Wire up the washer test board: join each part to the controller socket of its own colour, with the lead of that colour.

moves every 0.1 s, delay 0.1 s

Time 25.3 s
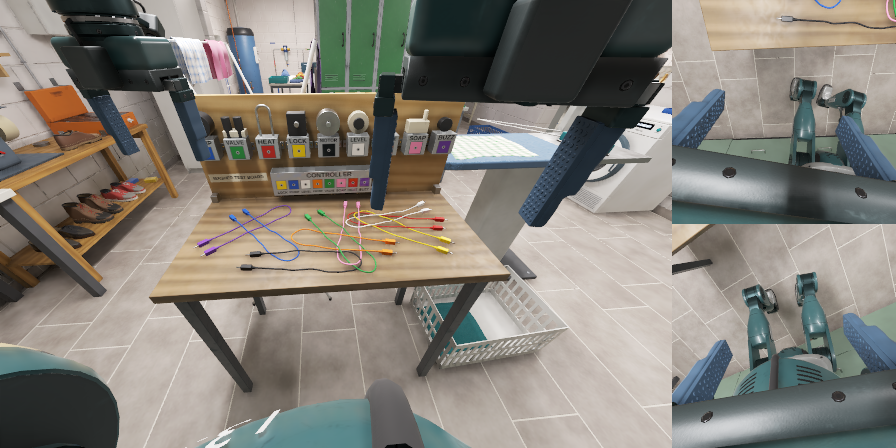C538 R524525287500600501598501482110e593485261 L438530328501600499598499481110e392489270 E511538

hold
R500498500 L500498500
R500492500e500492500 L500492500e500492500
R500485500e500484500 L500485500e500484500
R500479500e500479500 L500479500e500479500
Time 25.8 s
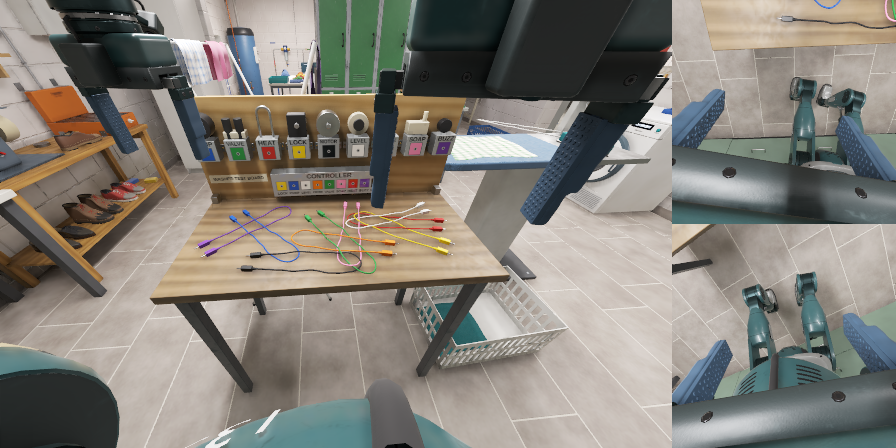C539 R524524287500600501598501482110e593486261 L438530328501600499598499481110e393490269 E511538

R500475500e499478500 L500475500e501478500
R500474500e499478500 L500474500e502477500
R500478500e500479500 L500478500e501479500
R500480500e500480500 L500480500e500480500
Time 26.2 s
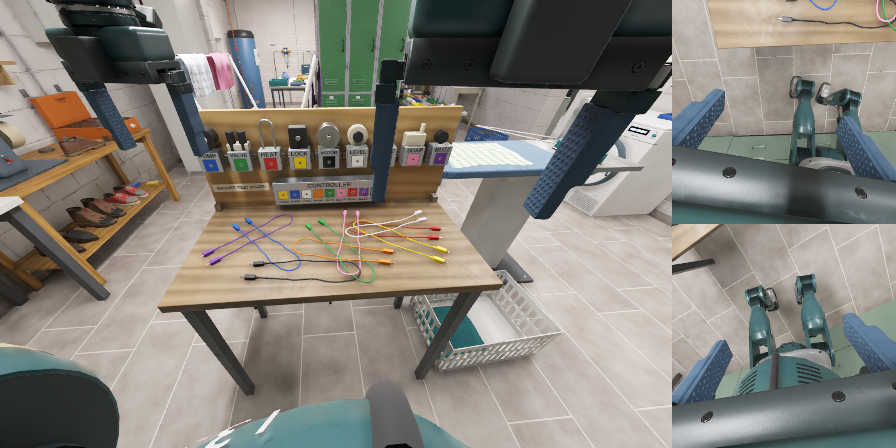C538 R524523287499600501598501482110e593485261 L438528328501600499598499481110e393490269 E511538

R500481500e500480500 L500481500e500481500
R500481500e500480500 L500481500e500480500
R500481500e500480500 L500480500e500480500
R500481500e500480500 L500481500e500480500
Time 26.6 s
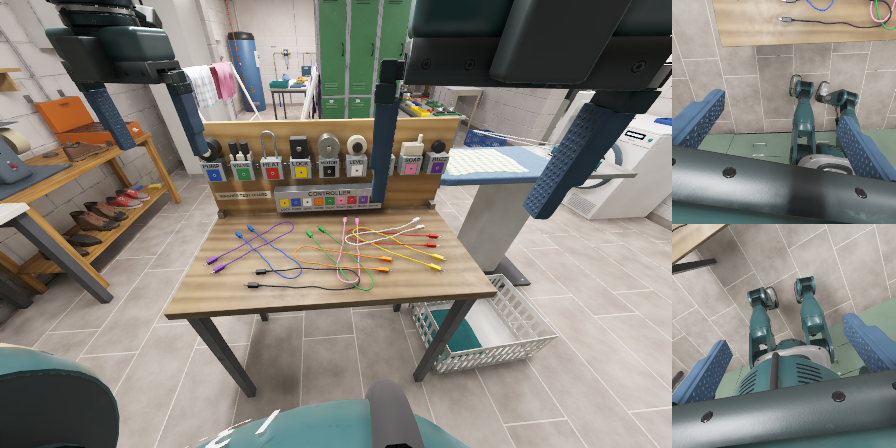C538 R524523287500600501598501482110e593485261 L438528328501600499598499481110e393489269 E511538

R500481500e500480500 L500481500e500480500
R500484500e501481501 L500484500e499481500
R500490500e502486501 L500491500e498487501
hold
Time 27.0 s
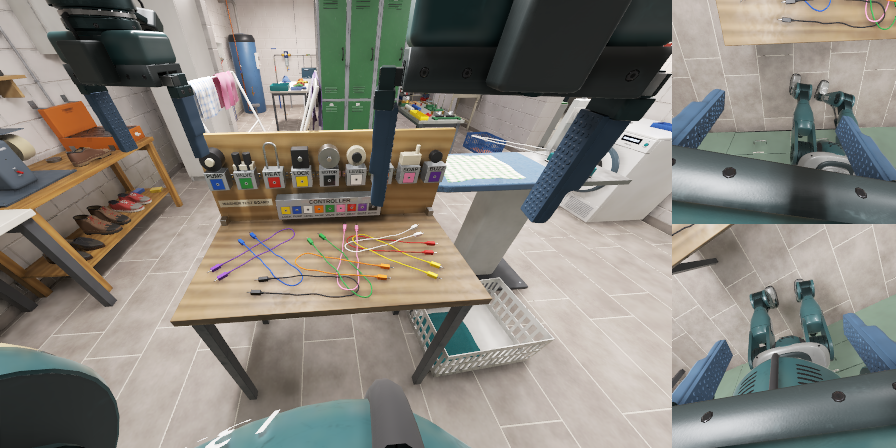C538 R524524287500600501598501482110e593485261 L438529328501600500598499481110e393489269 E511538

L500500500
R500500500
hold
hold
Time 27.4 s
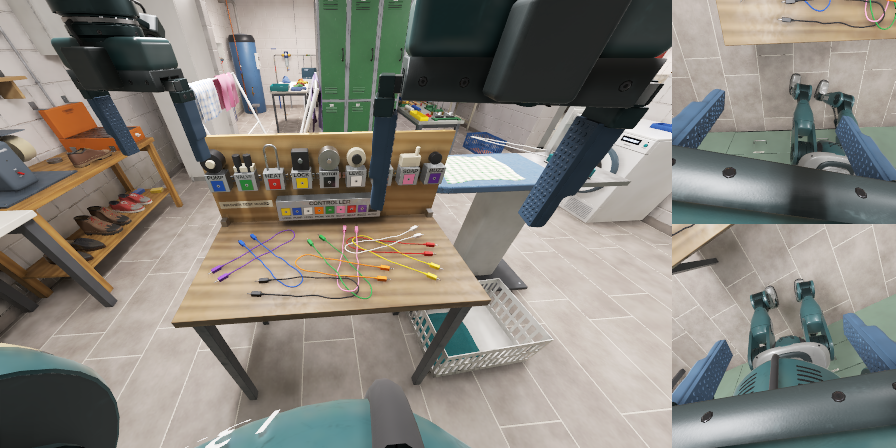C538 R524525287500600501598501482110e593485261 L438530328501600499598499481110e392489269 E511538

hold
L498501501501500500500
L495504503502499500500
L490507505503498501500e496500494
L486509506504498501500e496499490
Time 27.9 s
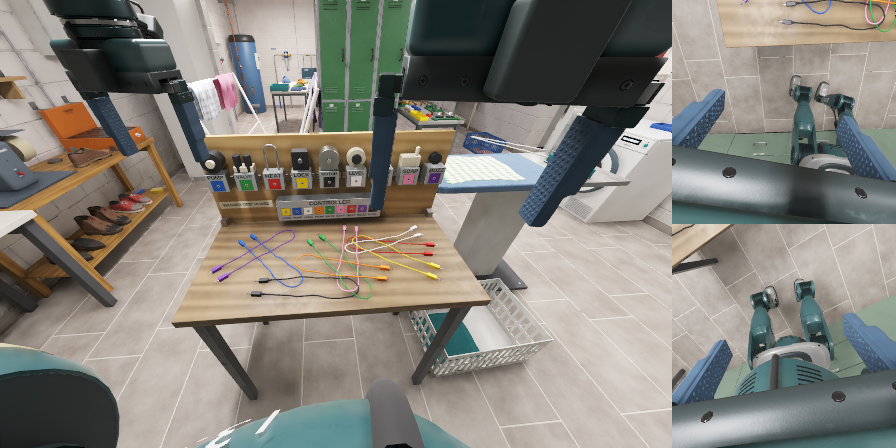C538 R524525287500600501598501482110e593485261 L437531329501600501598500482110e392490269 E511538

L483512507506497501500e494501488
L480515508507497501500e491504486
L477518508508498501500e490505485
L475521508508498500500e489507483
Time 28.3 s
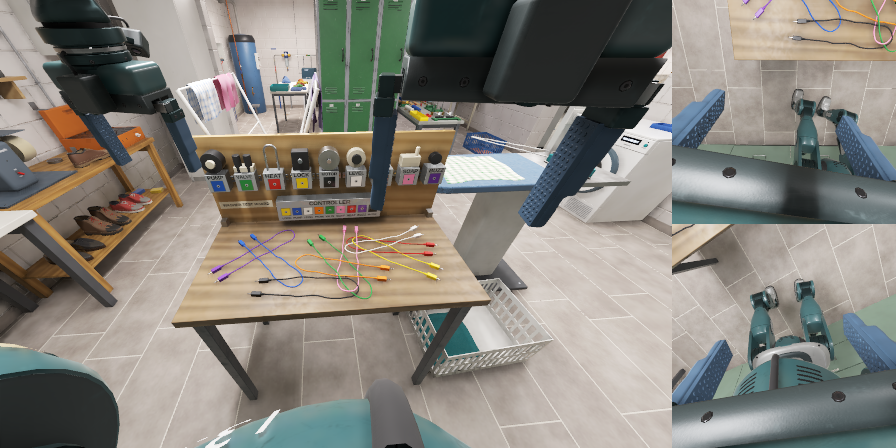C538 R524525287499600501598501482110e593485261 L429536332499600509599503486110e389490264 E511538

L475523507508498500500e488508482
L475526506509500500500e487510482
L477528505509501500500e487511481
L480531503509502499500e487513482
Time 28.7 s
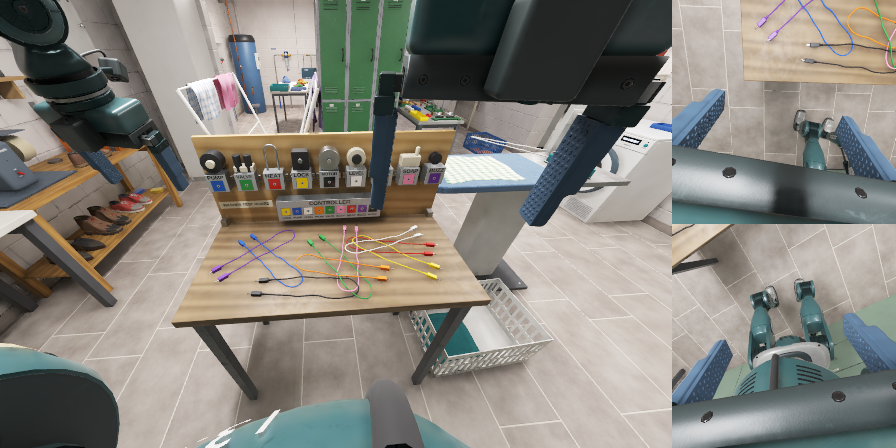C538 R524525287499600501598501482110e593485261 L418547335498598522599504488110e383494256 E511538

L485532501509503498500e487515482
L490532499508505498500e488516484
L496532498508506497500e489517485
L502531498508507496500
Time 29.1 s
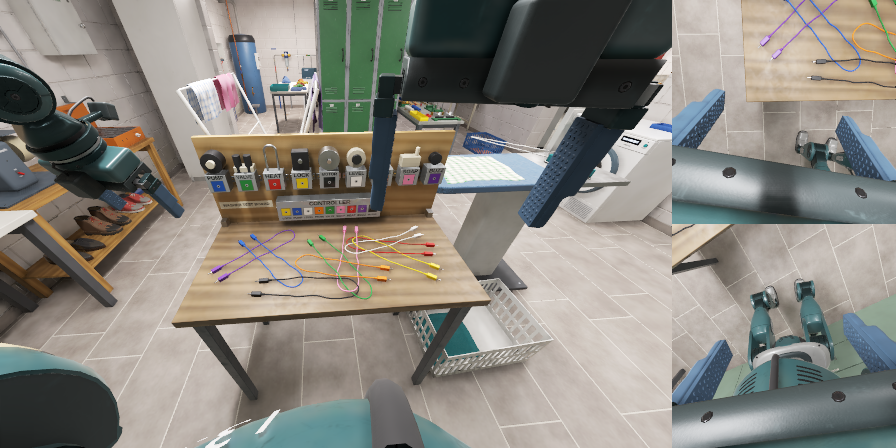C538 R524525287499600501598501482110e593485261 L412561335502594534599504483110e378501249 E511538

L508529496508509496500
L513527495508509495500e491518489
L518523494508509495500e491519491
L520520493507509495500e493517493
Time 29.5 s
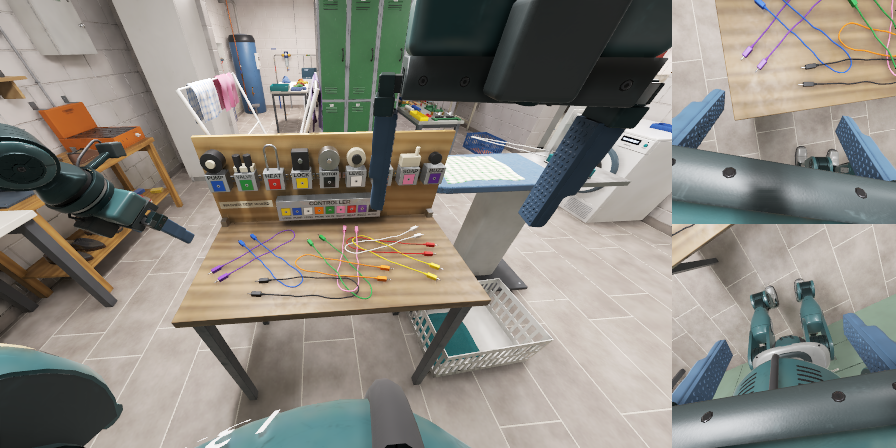C538 R524525287499600501598501482110e593485261 L415574334514588545596500471110e373508244 E511538

L522517493506509494500e494515495
L522513493505508494500e495513496
L520509494505507495500e496511497
L514506496506507498500e497508496
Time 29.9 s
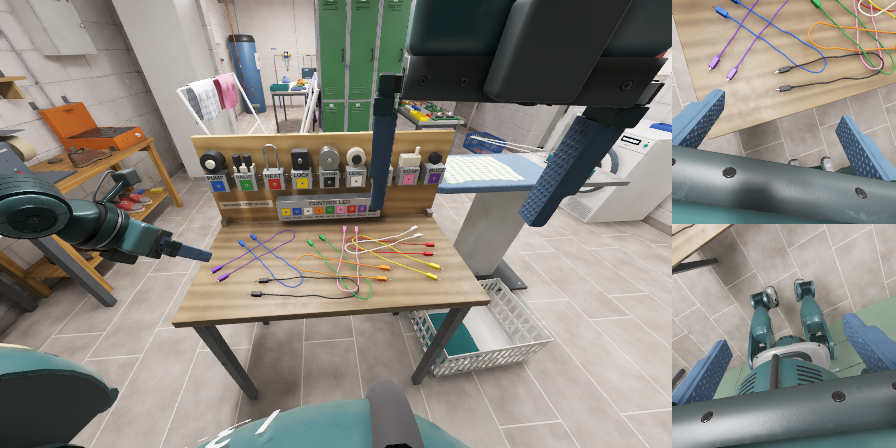C538 R524525287499600501598501482110e593485261 L424582331527582551591495458110e371515241 E511538

L506501499506507501500e499504496
L501499500505505502500e500502496
L500499500503503501500
hold
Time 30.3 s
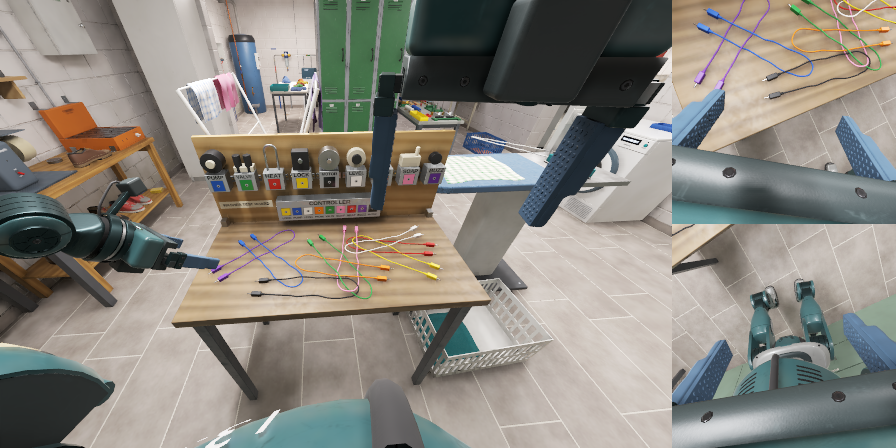C538 R524525287500600501598501482110e593485261 L428583330533577555586499450110e370518240 E511538

hold
hold
R500500500499500501500
R498501498498502504500
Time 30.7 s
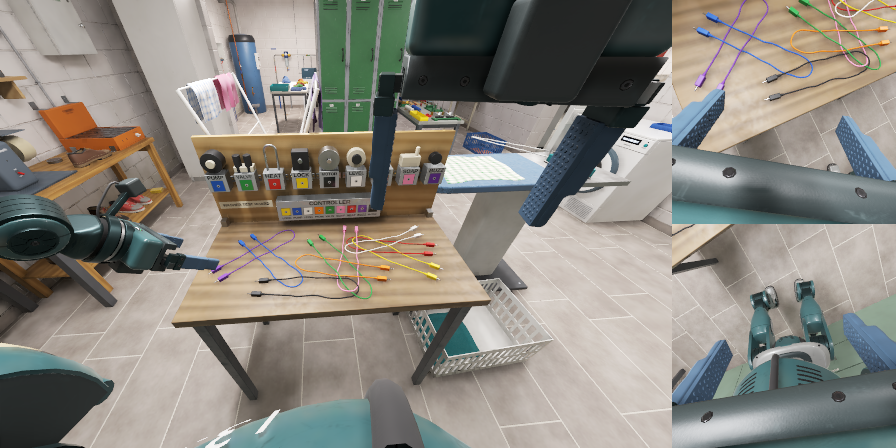C538 R524525287499600500598501482110e593485261 L428583330533577555586500449110e370518239 E511538

R494503495495504508500
R491503492492506512500
R488501490488508516500
R486498488484511521500
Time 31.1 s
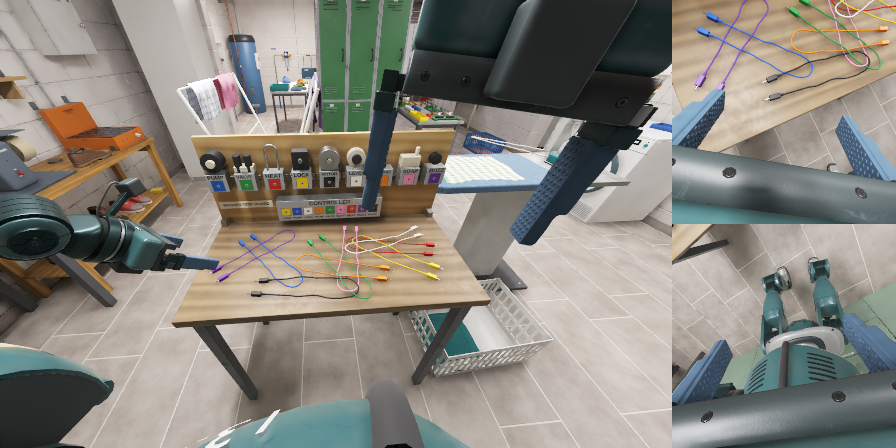C538 R521526284485598492596513474110e596487262 L428583330533577555586500449110e370518239 E511538

R485494487481515524500
R485488487476518526500e528532503
R486480490471520528500e529538502
R490472496467523529500e530541497
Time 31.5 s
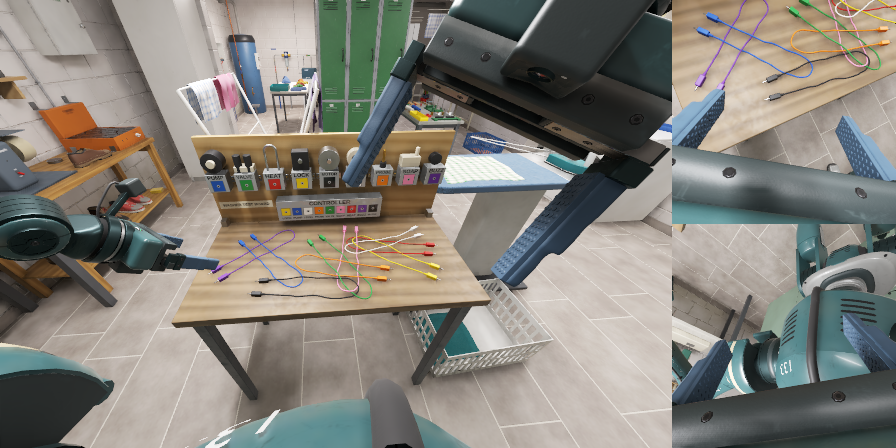C538 R514522279446579471577533445110e607498264 L428583330533577555586500449110e370518239 E511538

R496464503462525530500
R505459513456527530500
R516458525451527530500e530546478
R528462537447527530500e527546473
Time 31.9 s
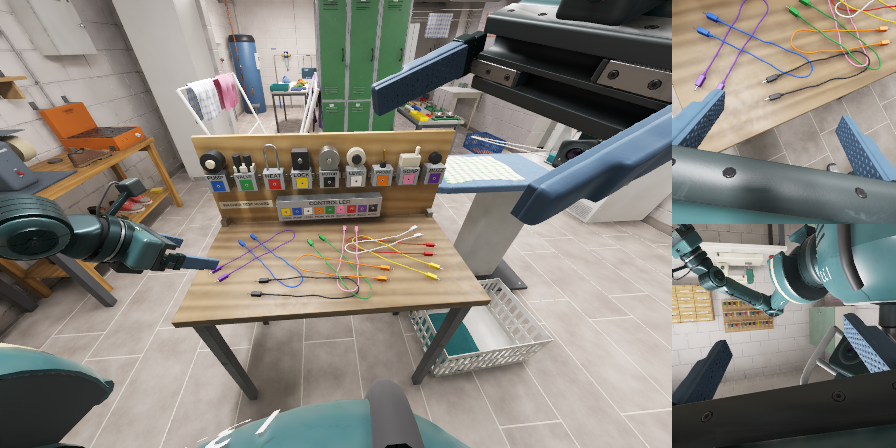C538 R514505282408524468535511407110e620516259 L428583330533577555586500449110e370518239 E511538

R541470548444526529500e524542466
R553482557441526529500e520536460
R562499561439525530500e517530454
R569518560439523531500e513522451
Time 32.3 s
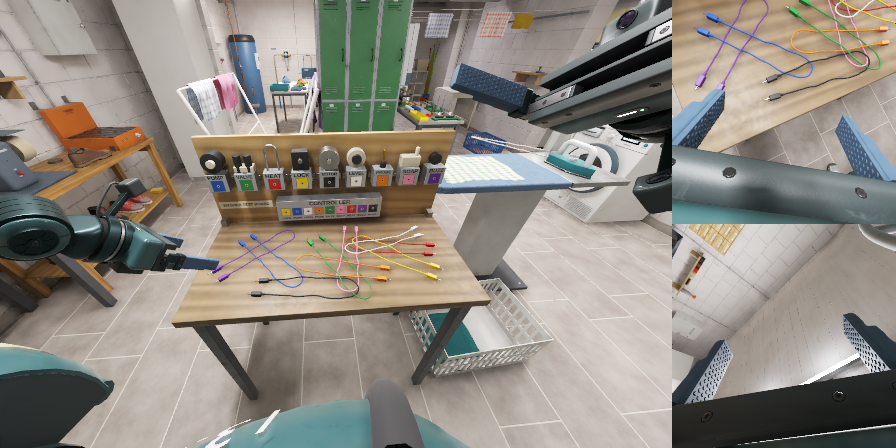C538 R534495304406469513509439421110e630535245 L428583330533577555586500449110e370518239 E511538

R574536555440522531500e507515450
R574553544441522530500e503508450
R572567532442522530500
R566575517445522530500
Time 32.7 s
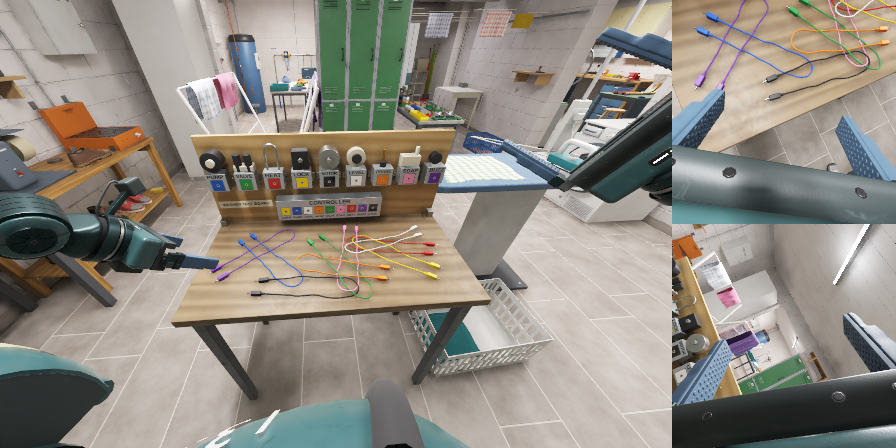C538 R567512326437471572534406491110e634541223 L428582330533577555586499449110e370518239 E511538

R559579502448522528500e495488458
R552580487452522526500e493480462 Le501496502
R543576475456522523500e491476467
R536575466456522522500e490475473
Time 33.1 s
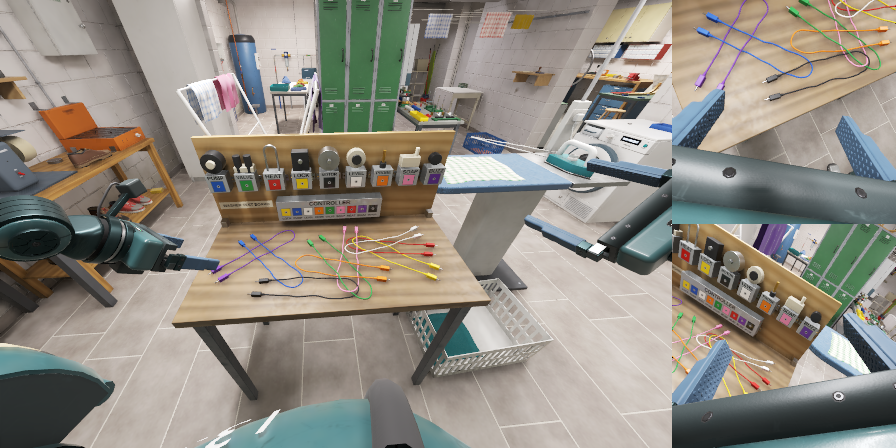C538 R591546325468515594573440534110e633537204 L428583330533577555586500449110e370517240 E511538

R527563461461521519500e490474480
R519551460467518515500
R514542461472516512500
R509532465477514509500e493482492
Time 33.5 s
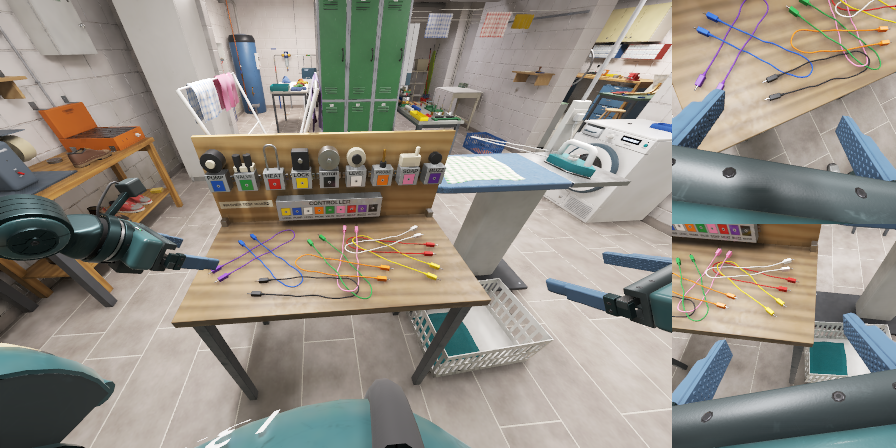C538 R602572308485559580594483530110e628526194 L428583330533577555586500449110e370517239 E511538

R506525470482511507500e493483496
R503517477487508505500
R502509486491505503500
R501504494
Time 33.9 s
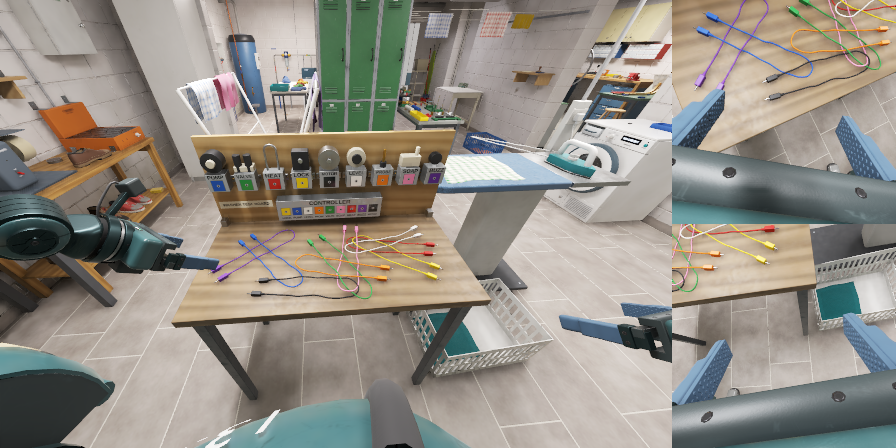C538 R604582296490575565599499517110e625519191 L428583330533577555586500449110e370517239 E511538

hold
R500500500500500500500
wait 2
B504500502
B513499508
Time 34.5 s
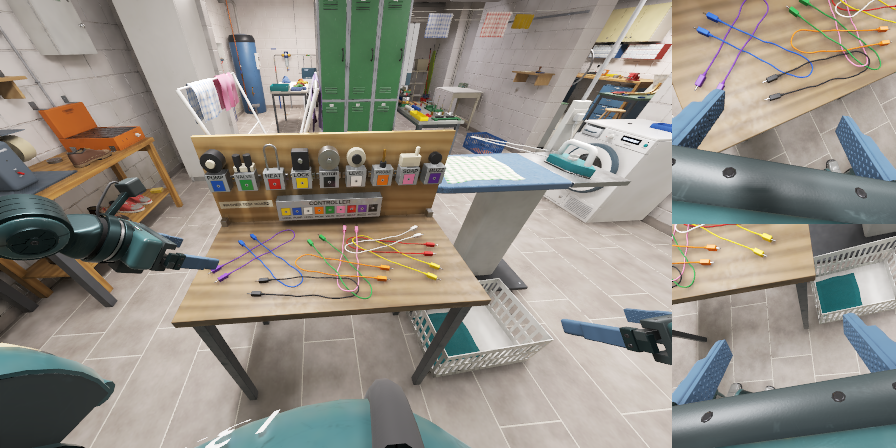C538 R605583296490577563599500516110e625518191 L428582330533577555586500449110e370517239 E511538

B526499516
B539499524
B549498530
B556498534
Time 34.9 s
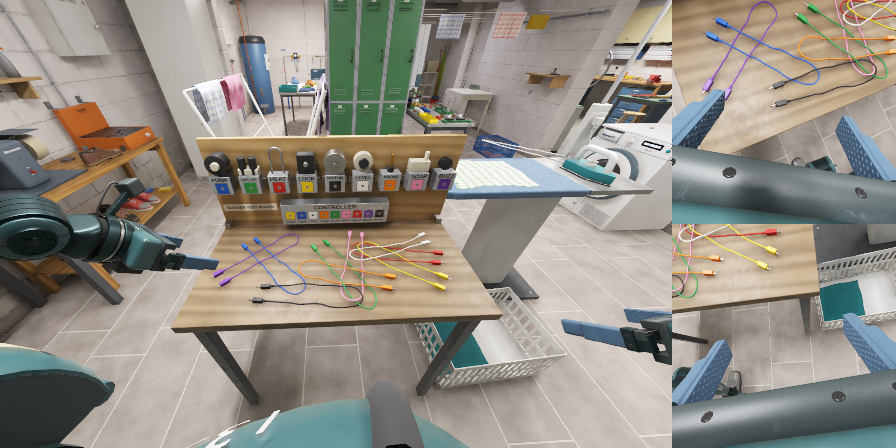C538 R605582296490576564599500516110e625518191 L428582330533576555586500449110e370517240 E511538

B561498537
B562499538
B560499538
B556499535
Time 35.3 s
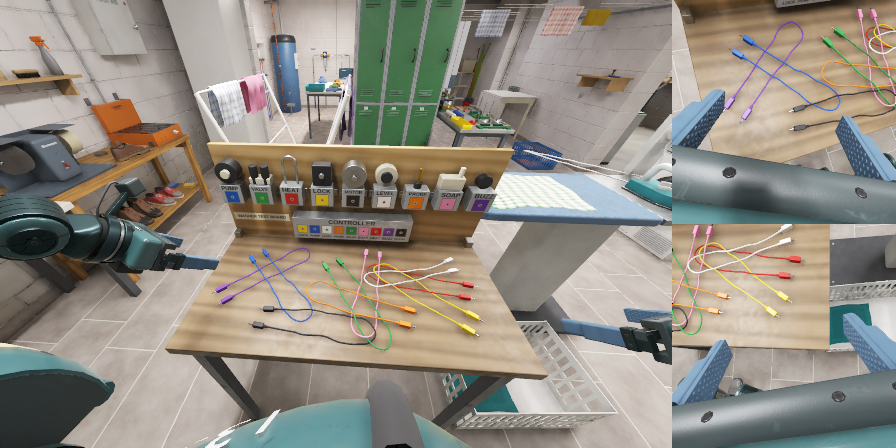C539 R605583296490577563599500516110e625518191 L428582330533577555586500449110e370517239 E511538

B549498530
B539499524
B528499518
B515499510
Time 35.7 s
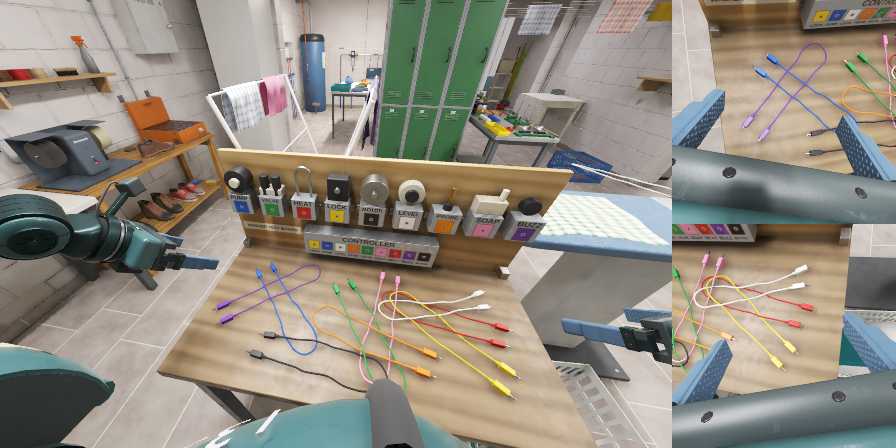C539 R605583296490577563599500516110e625518190 L428583330533577555586500449110e370517239 E511538

hold
hold
hold
hold
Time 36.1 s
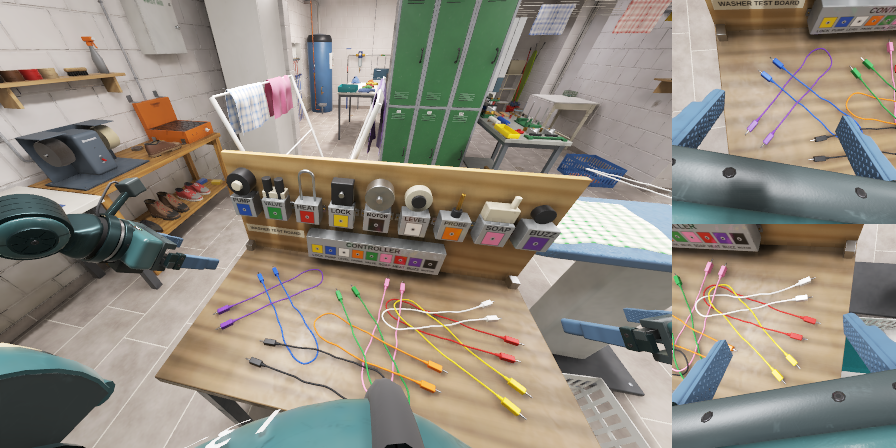C538 R605583296490577563599500516110e625518191 L428582330533577555586500449110e370517240 E511538

hold
hold
L500500500
hold
hold
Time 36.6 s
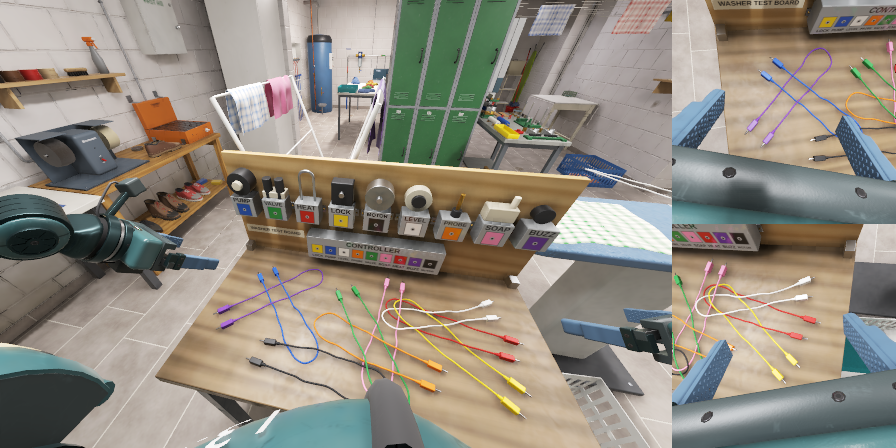C538 R605583296490577564599500516110e625518191 L428583330533577555586500449110e370517239 E511538

hold
E494506
E478522
E460539
E455544
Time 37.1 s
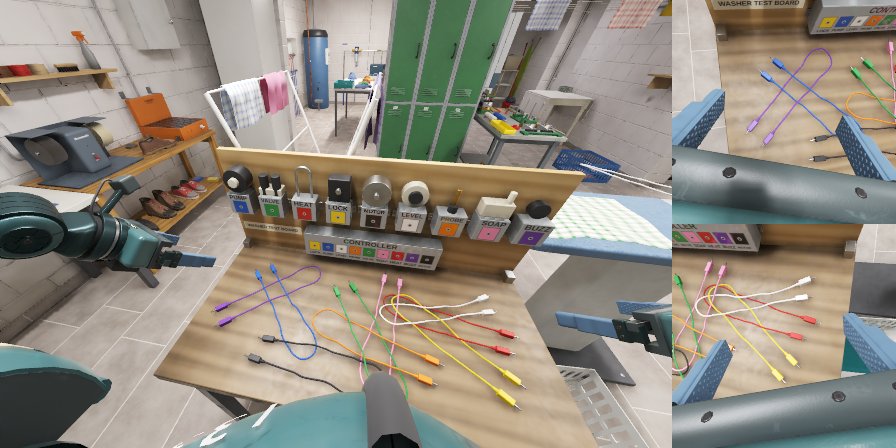C540 R603582299488577563598500519110e626518195 L425582328532577556587500451110e370516236 E509540

E467532
hold
hold
hold
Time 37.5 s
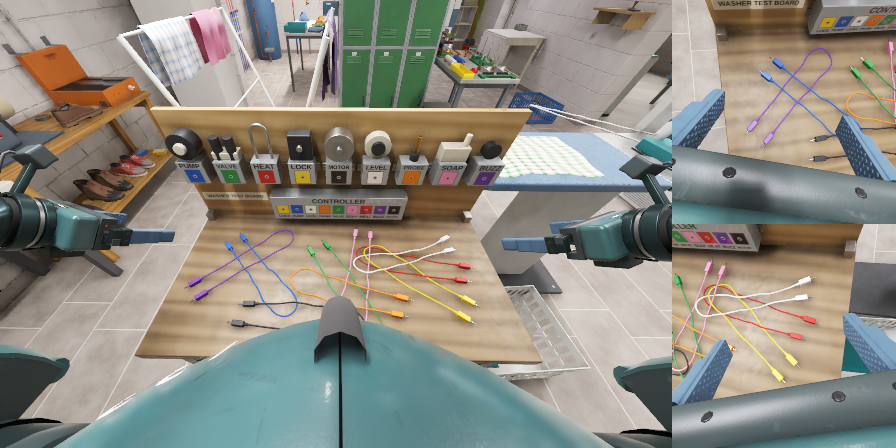C549 R590579316478577561594500533110e629514216 L410579317523577560594500465110e370513218 E500548

hold
hold
hold
R496503502500501500460 L499499500500502500500
R491506505500502500460 L499498500499505500500
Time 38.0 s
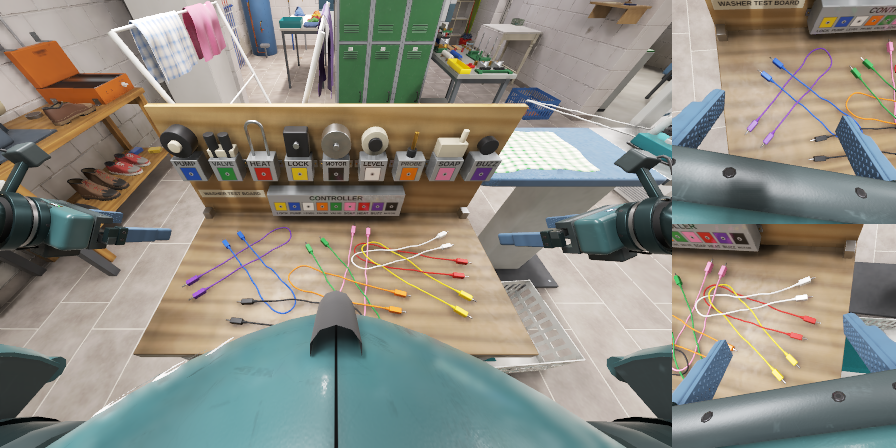C549 R590578317478577561594500534110e630514217 L410578317523577560594500465110e370513217 E500549

R483510510499502499460 L498497500498508501500
R475515515498503499460 L496496500498511502500
R469519519499505499460 L495495501497515502500
R465520521499506499460 L495494501497517501500
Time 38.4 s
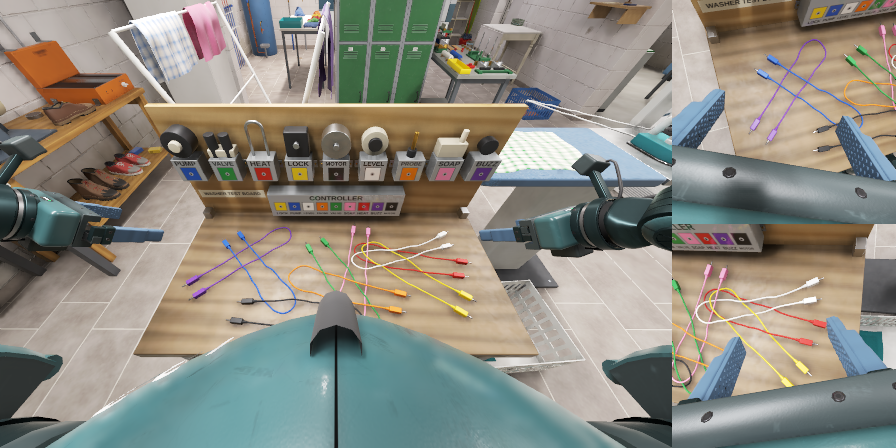C549 R581584322481578560595500530076e633523227 L408577317529579554588500452110e370514217 E500549

R463521522499507500460 L495493500497518502500
R463521522499507500460 L495493500498518503500
R463521521499506499500 L495493500498518503500
R463521521499506499500 L495493499498518502500
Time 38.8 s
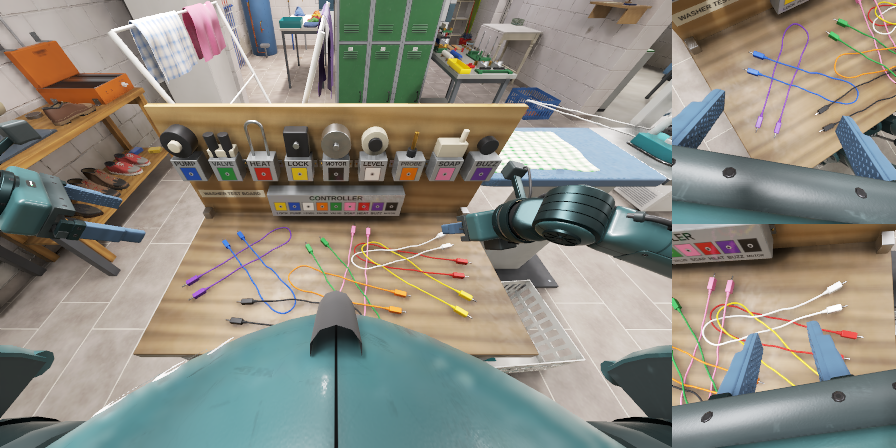C549 R565594331487579560598501520040e632550249 L406574317540582541572500430110e368520220 E500549

R463522521498506499500 L495493500498517502500
R462522521498506500500e464535541 L495494500498517503500
R462522522499506500500 L495494500498518504500
R463522521499505500500 L495493500498518504500
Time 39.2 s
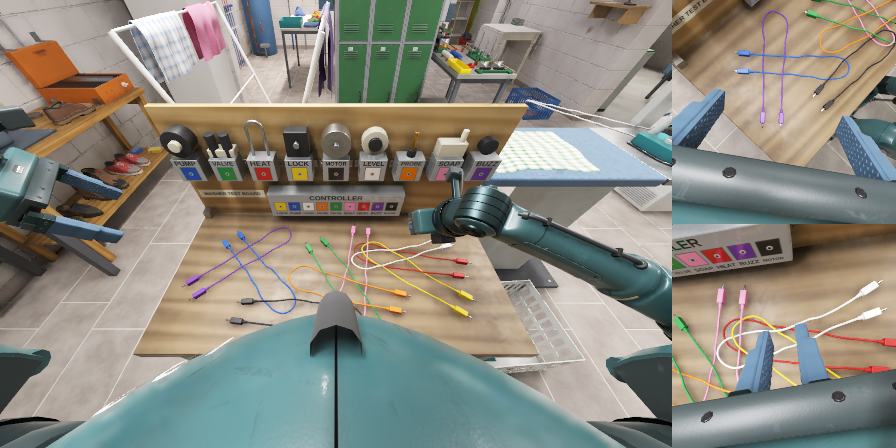C549 R549603341494581559599500510023e618569269 L404571317546584527551500414110e366525226 E500549

R463522521499505500500 L495493500498517504500
R463521521499506500500 L495493500499517504500
R463521521498506500500 L494494501499517503500
R463521521498506500500 L494494501499517503500
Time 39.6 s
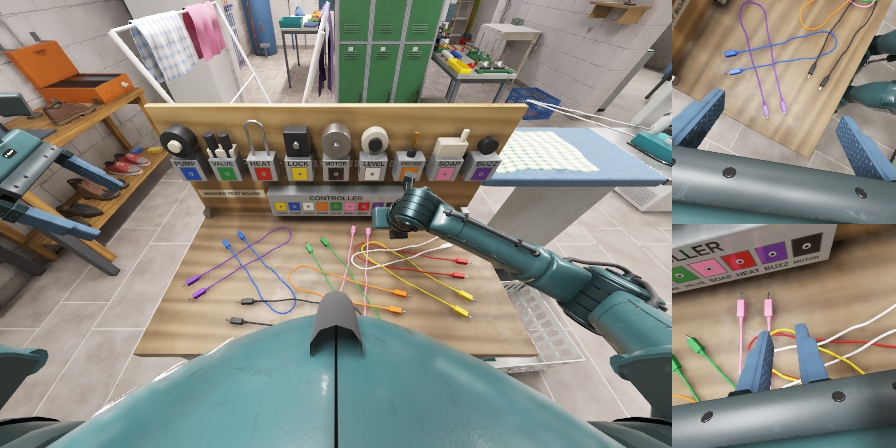C549 R532613351499582557600500501023e600580281 L402567317547587512526500403110e365532235 E500549

R465522521498506500500 L495494500500516504500
R468522520498506500500e459505516 L496495500500513503500
R475521518498506500500e465502513 L498496500500509502500
R482519515497506500500 L499498500500506502500
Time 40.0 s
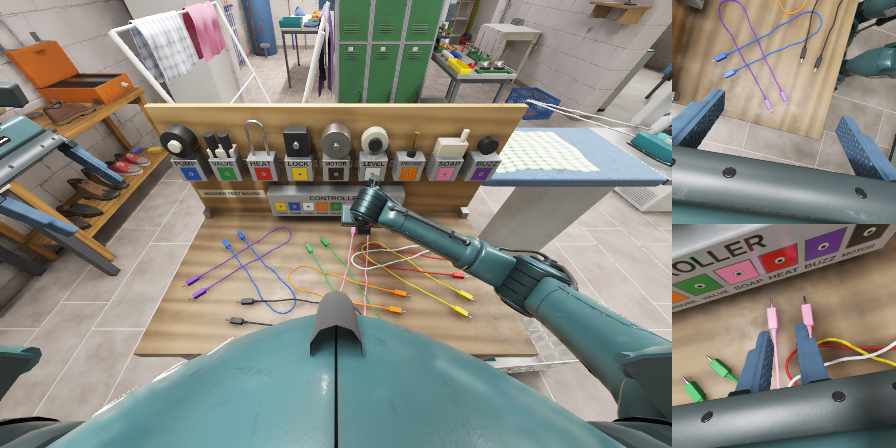C549 R518623360505584554600500492023e580585290 L400565317545589502504500400110e365538244 E500549

R490514510497504501500 L500499500500503501500
R497509506498503501500 L500500500
R500504502
hold
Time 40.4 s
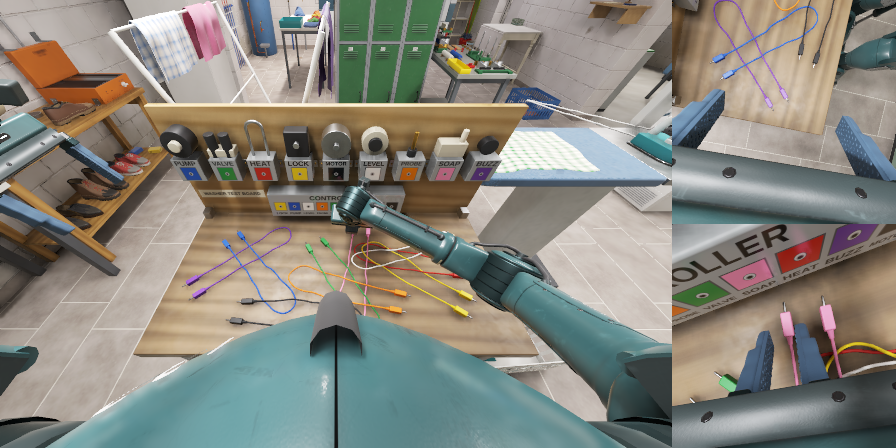C549 R514629364507586550599500486023e571585292 L400565317544590500500500400110e366539246 E500549

R500500500
hold
R500501500
R501504501
R501509503
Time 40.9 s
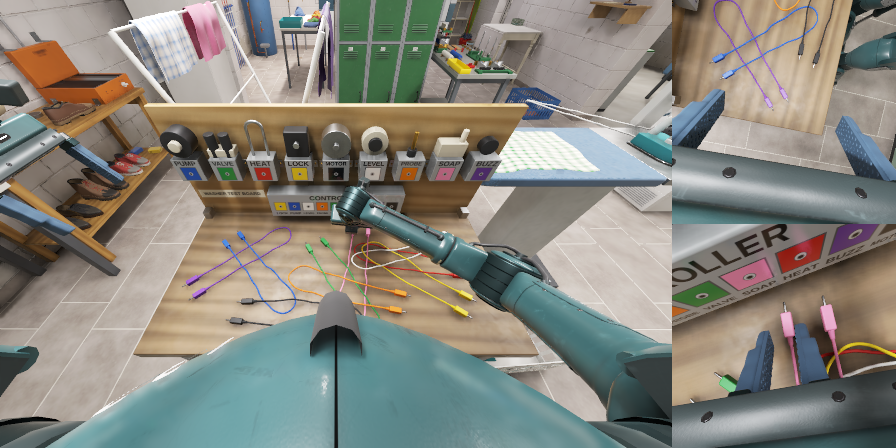C549 R514629364507586550599500486023e571585292 L400565317544590500500500400110e366539246 E500549

R502515505499500500500
R502519506
R502518505
R501515504
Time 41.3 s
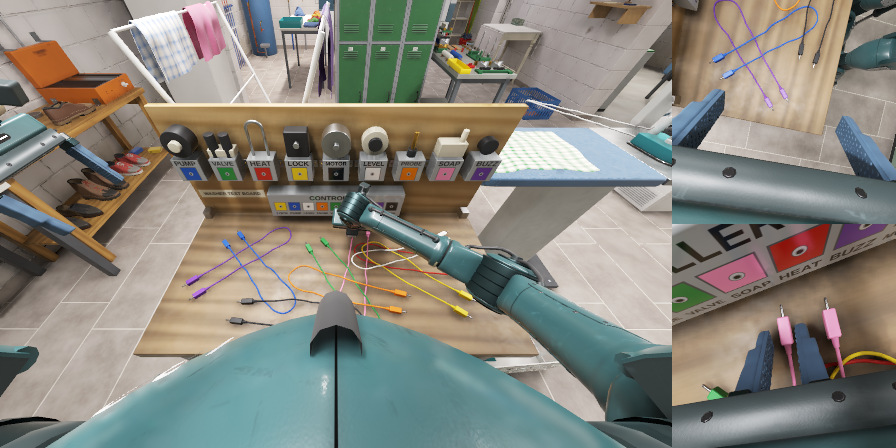C549 R515636366507587549599500486023e569586292 L400565317544590500500500400110e366539246 E500549

R500510503
R500507501
hold
hold
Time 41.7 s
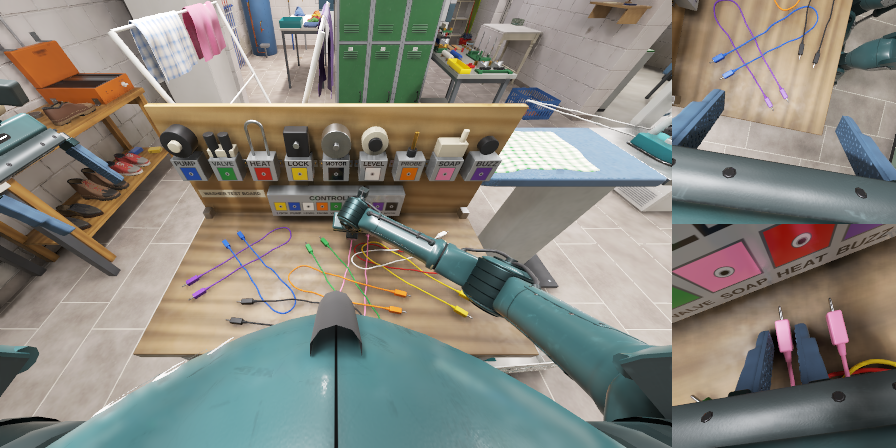C549 R515640367507587549599500486023e568587291 L400565317544590500500500400110e366539246 E500549

hold
R500500501500500500477
hold
hold
hold
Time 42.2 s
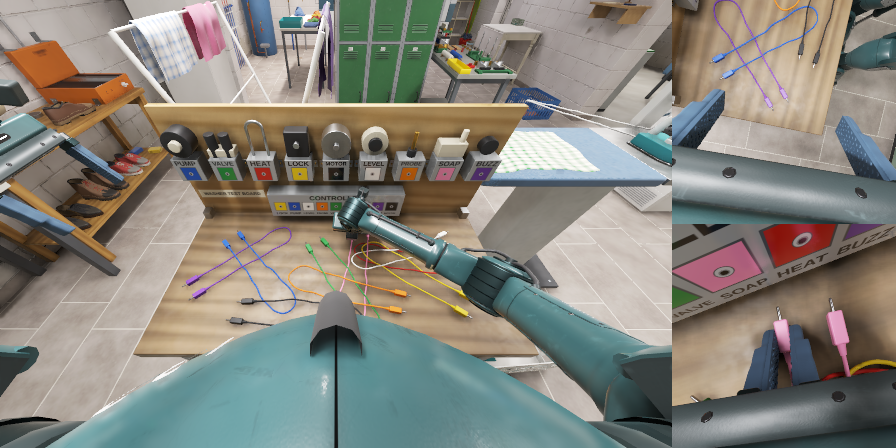C549 R515640367507587549599500486012e568587291 L400565317544590500500500400110e366539246 E500549

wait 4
R500497498
R500492496
R501486493
R500480490500499500500
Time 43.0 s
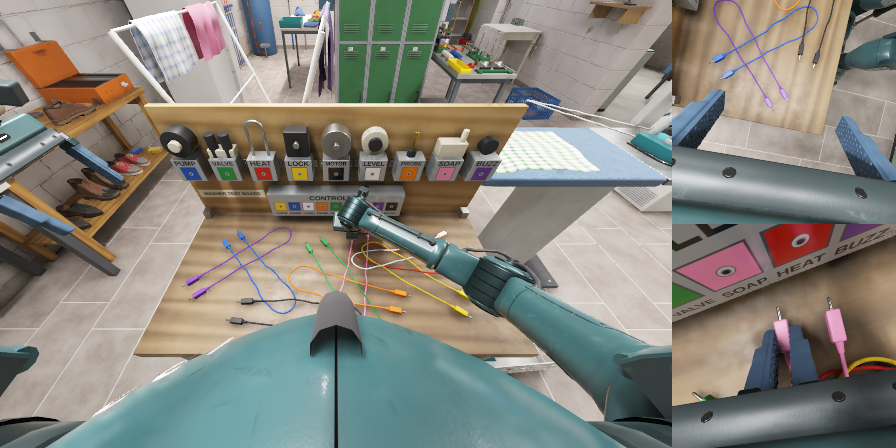C549 R515638366507587549599500486012e569587291 L400565317544590500500500400110e366539246 E500549

R498474488500498500500e511493503
R497469488499496500500
R495470492499494500500
R493473497499493500500
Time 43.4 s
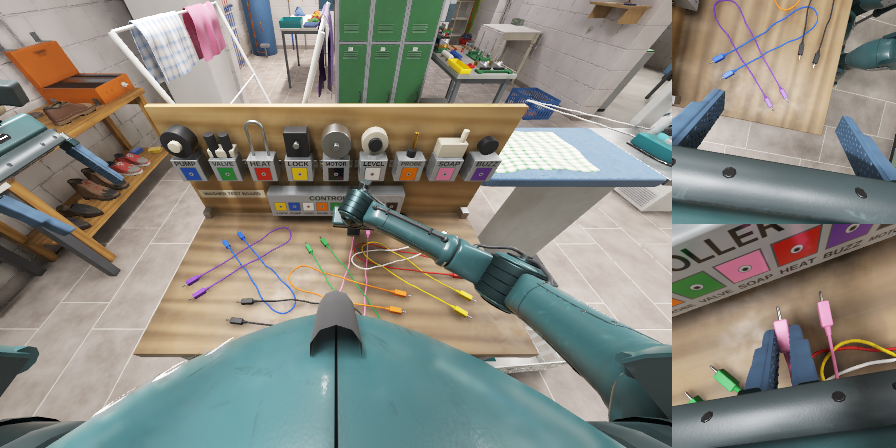C549 R514628361505587549599500489012e573585292 L400565317544590500500500400110e366539246 E500549

R493484503499494500500
R495494508499495500500
R497503511
R499508512500499500500
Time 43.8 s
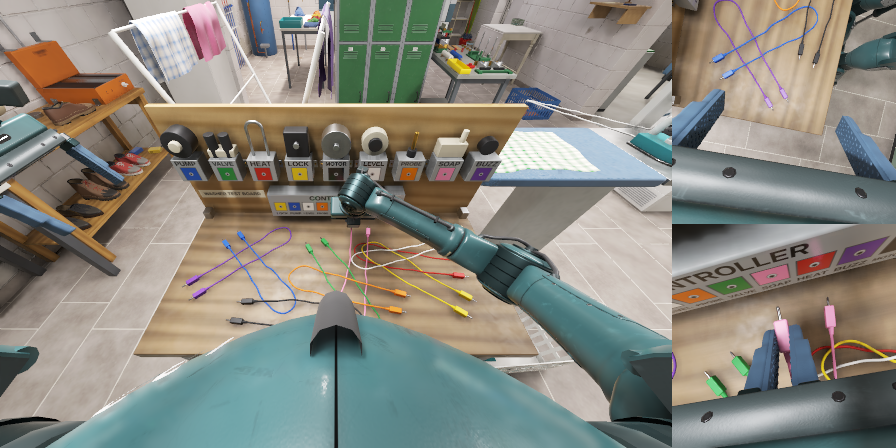C549 R512620362501588548600500498012e573582294 L400565317544590500500500400110e366539246 E500549

R500508510
R500505506
R500502503
hold
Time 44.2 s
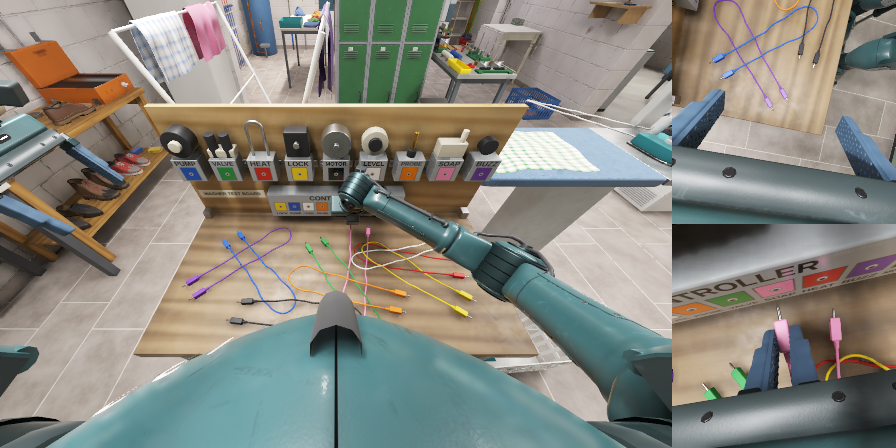C549 R511623366500588548600500499012e571582295 L400565317544590500500500400110e366539246 E500549

hold
hold
R501500502
R501500505
R501499506
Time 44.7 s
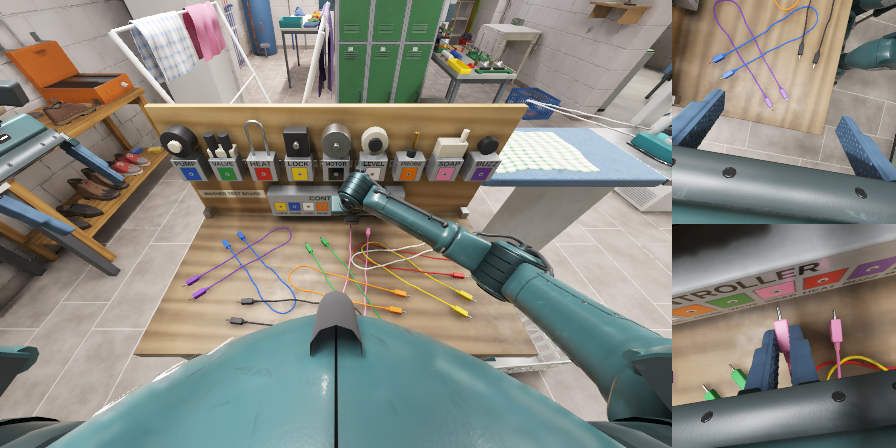C549 R512623367500588548600500499012e571582295 L400565317544590500500500400110e366539246 E500549

R500499506501500500500
R500500505
R500501505
R500500506
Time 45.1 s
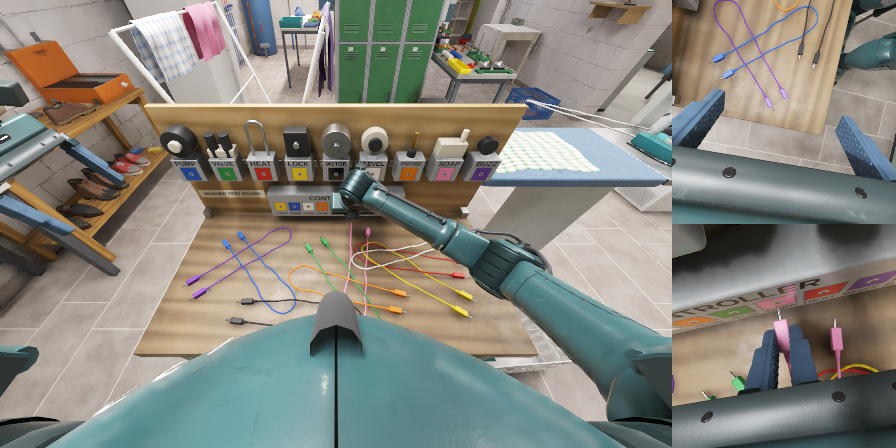C549 R512623369500587549600500499012e570581296 L400565317544590500500500400110e366539246 E500549

R500500506
R500500506
R500500507
R500500508
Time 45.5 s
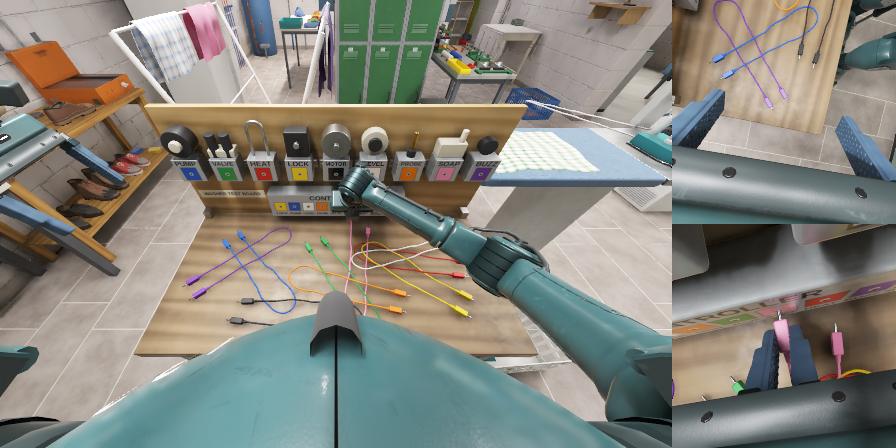C549 R512623371500587549600500499012e569580297 L400565317544590500500500400110e366539246 E500549

R500500508
R500500510
R500500512
R500500513
